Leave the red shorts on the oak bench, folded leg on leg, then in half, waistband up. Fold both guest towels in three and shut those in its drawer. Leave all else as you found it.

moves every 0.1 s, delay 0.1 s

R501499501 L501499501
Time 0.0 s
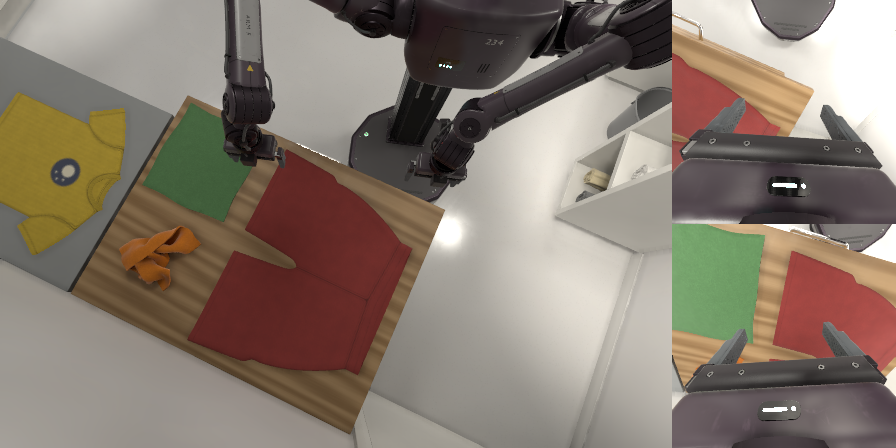C579 R450740336500600500599500487110e456652409 L561747326500600500599500487110e619629349

B503498498
B509494493
B518487487
L499501499 B527481481
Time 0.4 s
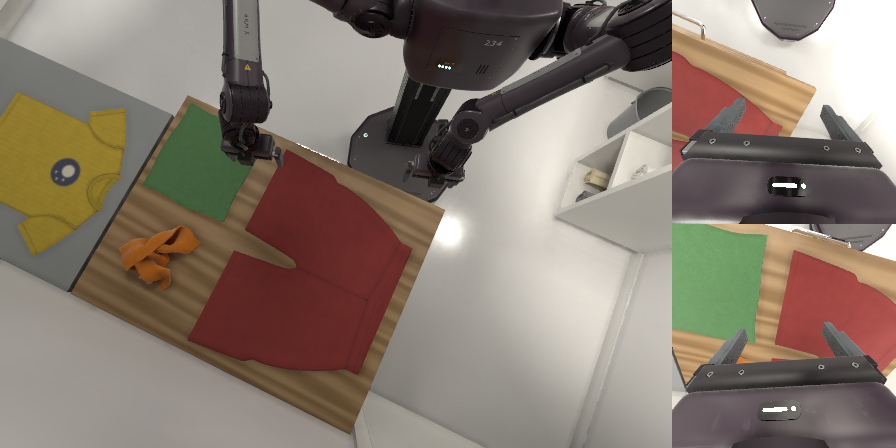C579 R447740336500600500599500485110e454652408 L558747324500600500599500485110e617629347

B535475476
B541471471
B544468468
B546466467
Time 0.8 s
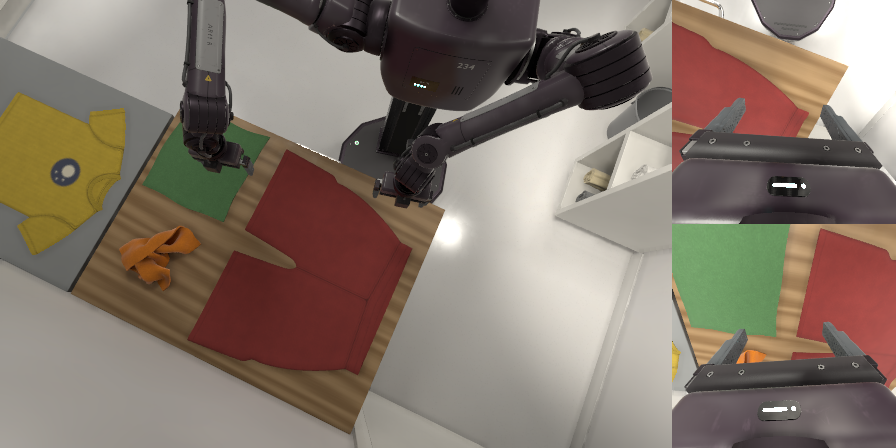C579 R426740332500600500597500477110e441652404 L536748311500600500597500478110e599629331

B547466466
B546467467
B543469469
B538472473
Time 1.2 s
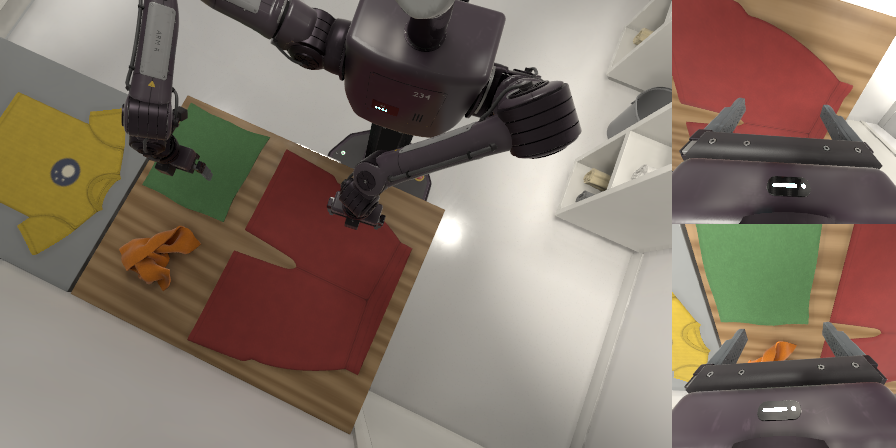C579 R401740331500600500595500468110e423652401 L508747298500600500595500468110e572629312

B532477477
B525482482
B517488488
B507495494
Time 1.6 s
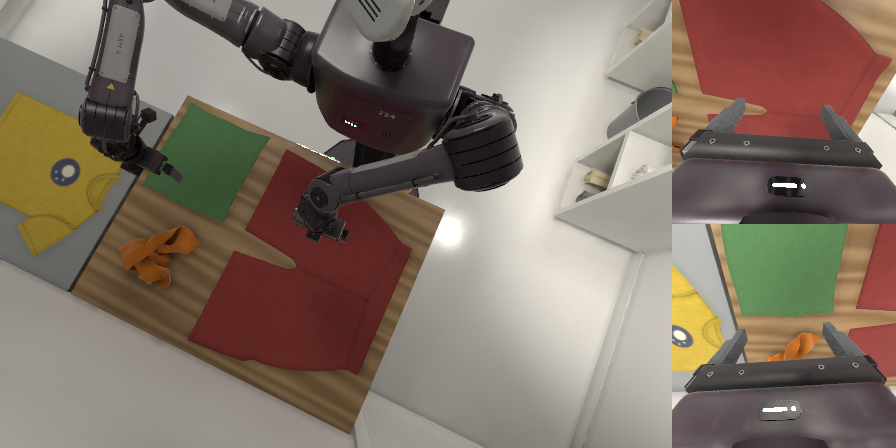C579 R384741331501600500592500461110e409652400 L488747292501600500592499461110e552628300

hold
hold
hold
hold
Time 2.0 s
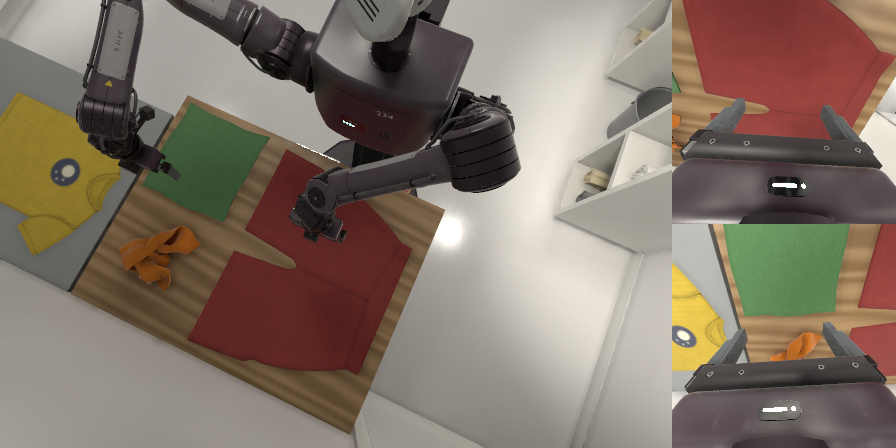C579 R384740332500600500592500461110e408652400 L488747292500600500592500461110e550628298

hold
hold
hold
hold
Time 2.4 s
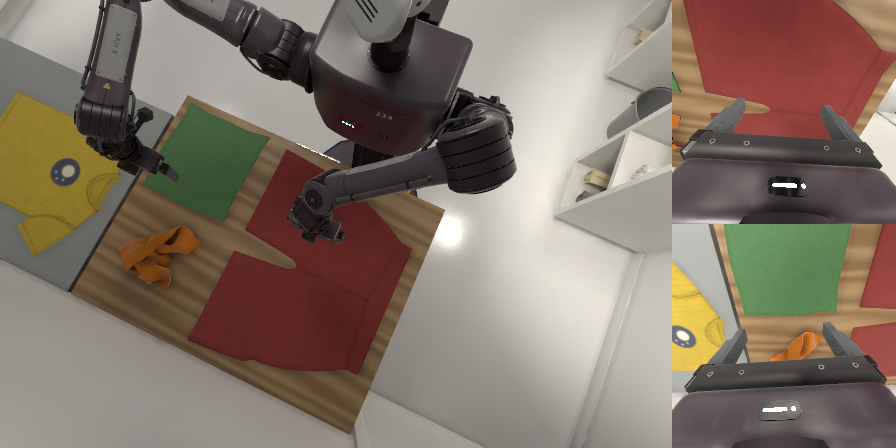C579 R383740331500600500592500461110e408652399 L487747292500600500592500461110e549629298

hold
hold
L500500500500499500500
L499499499500497500500
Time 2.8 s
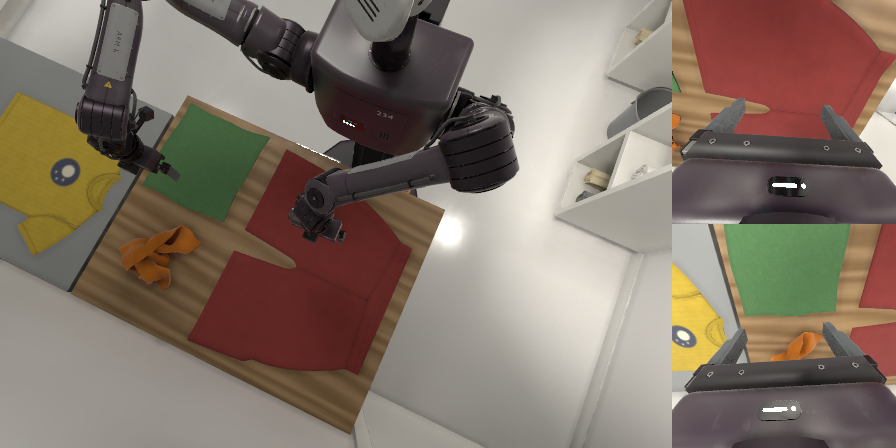C579 R383740331500600500592500461110e408652399 L488747292500600500592500461110e549629298

L498498497500494501500
L497498495500491502500
L495497492500487502500
L492496489500483502500
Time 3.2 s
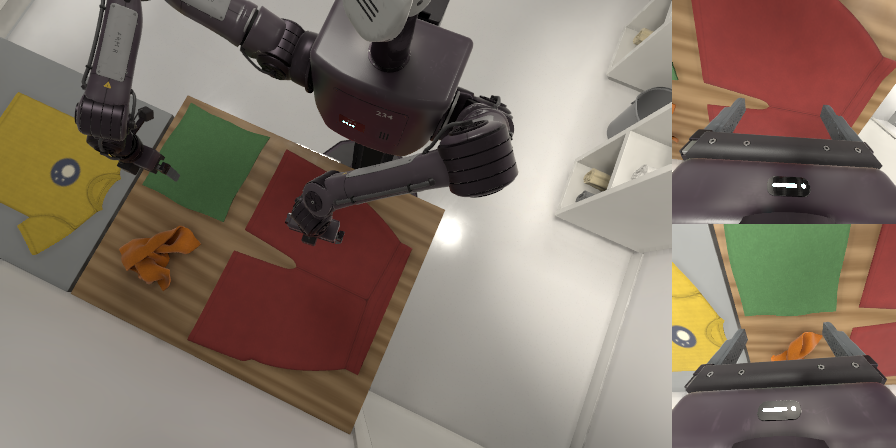C579 R383740331500600500592500461110e408652399 L485747289498600500597502475110e550630296

L491496487500479503500
L490496485500476503500
L490495482500473503500
L490495480501470503500e498508491
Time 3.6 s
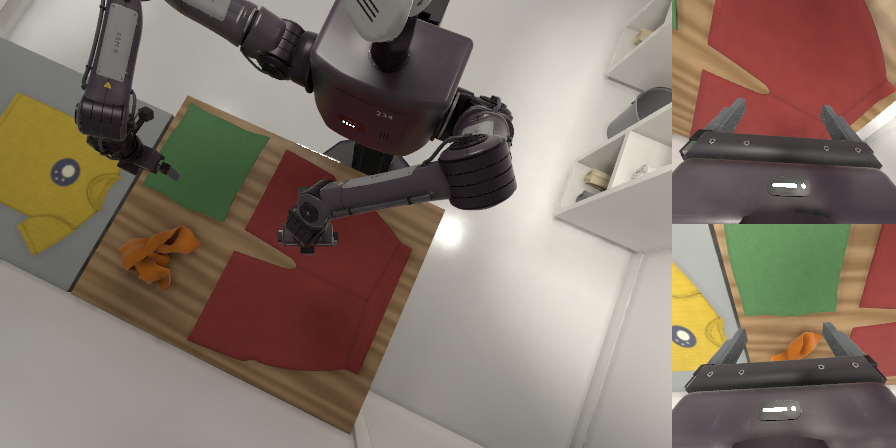C579 R383740331500600500592500461110e408652399 L481745283495600499600505505110e550632293

L490494477501466504500e499509491
L491495475501464504500e500511488
L492495473502461504500e500512487
L494496471503459504500e500513486
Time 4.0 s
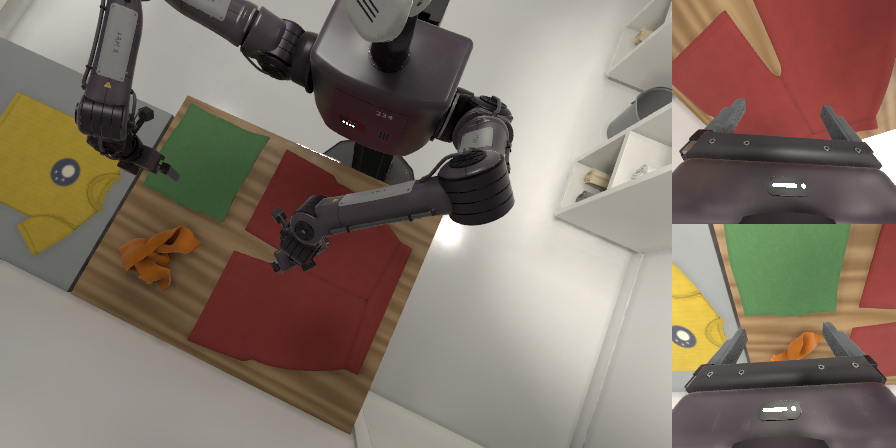C579 R383740331500600500592500461110e408652399 L476743273491600498583509555110e551636289

L497497469503457504500e501514486
L499498467504455504500e501515486
L502500466505453504500e501516486
L505501465505452503500e501517487
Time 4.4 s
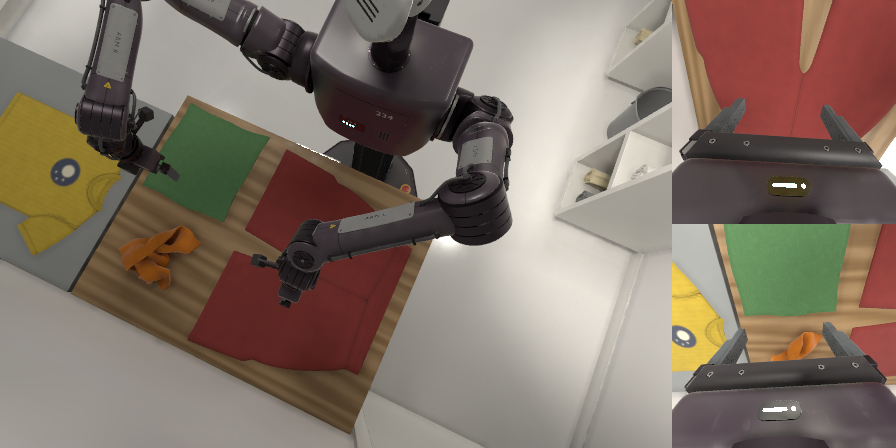C579 R383740331500600500592500461110e408652400 L474742258487599496529508595110e552641283

L508502465505451503500e500518487
L511503465505450503500e501518487
L514505465505450502500e501518488
L517507467506451502500e500518489
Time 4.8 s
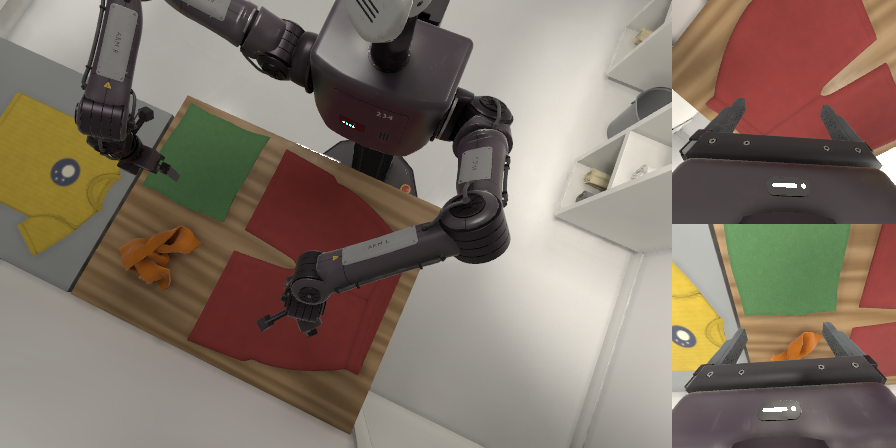C579 R383740331500600500592500461110e408652400 L477744242487599494455499589110e554649277

L519508468506451502500
L522510470505451501500
L524511472505453500500e501518491
L526511474505455500500e500516493
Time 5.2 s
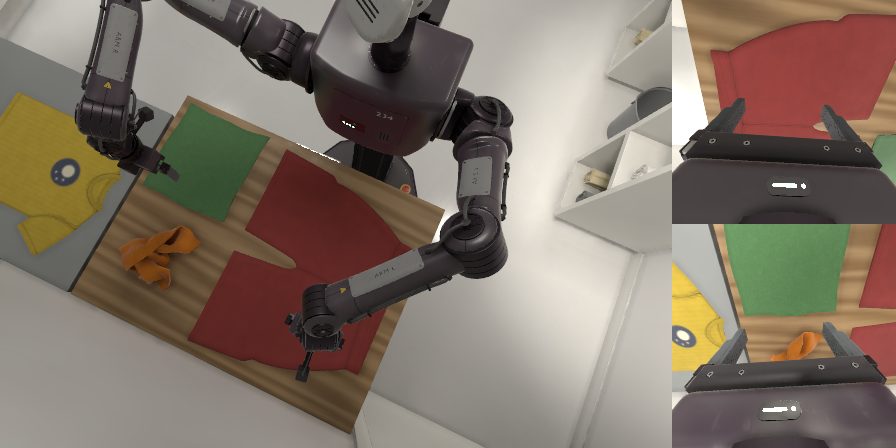C579 R383740331500600500592500461110e408652400 L486748228489599494406492533110e556657271

L527511477504456500500e501516493
L527512480504458499500e501516494
L526511482504461499500
L526511484503464499500
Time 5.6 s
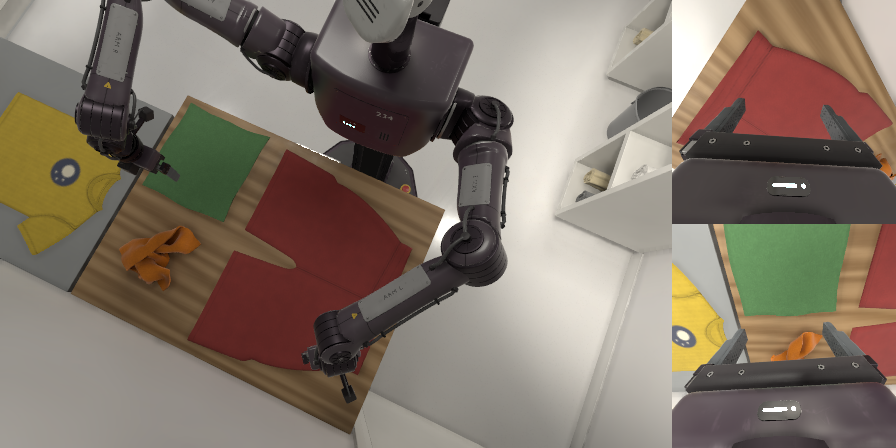C579 R383740331500600500592500461110e408652400 L497754217494600496406493468110e558663268

L526511487503467499500
L524510490503470498500
L522508492502474498500e497510498
L519507493501478498500e497508499
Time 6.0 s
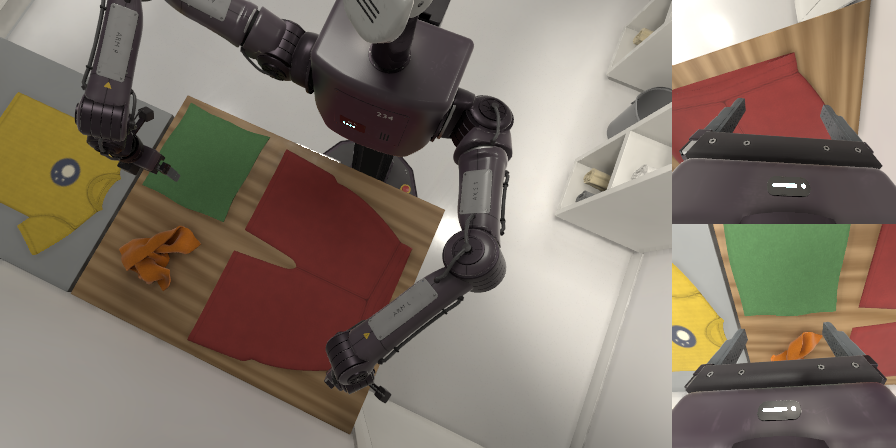C579 R383740331500600500592500461110e408653400 L508759211498600498435497424110e560670266

L516506495501481499500e497509498
L513505497501485499500e497507499
L510503498501490499500
L507502499501494500500
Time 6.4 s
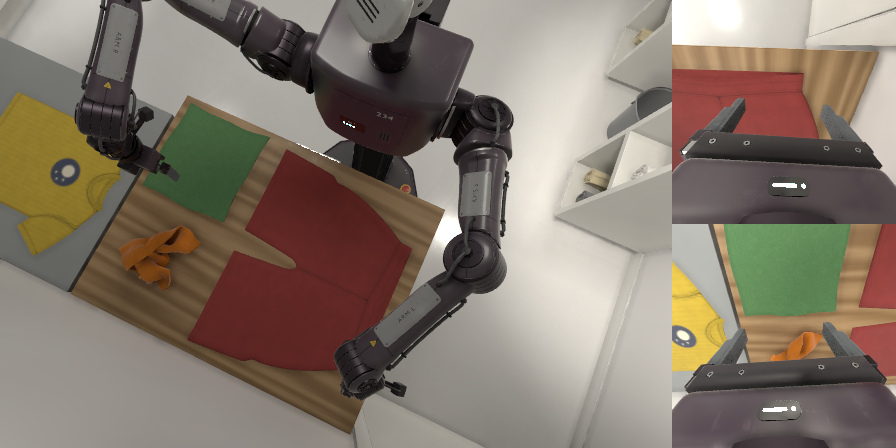C579 R383740331500600500592500461110e408652400 L513761209500600500454500411110e561672265

L504501501500497500500
hold
L502499501
hold
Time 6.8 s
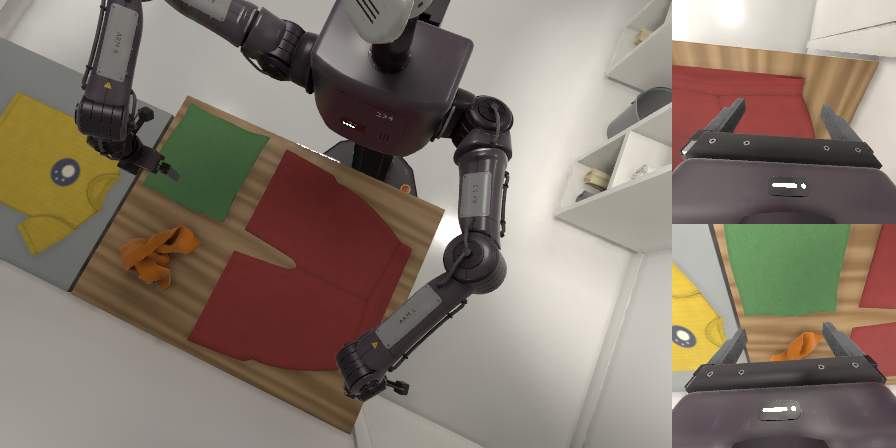C579 R383740331500600500592500461110e408653400 L514761208500600500458500409110e561672265

hold
hold
L502500502
L503499503
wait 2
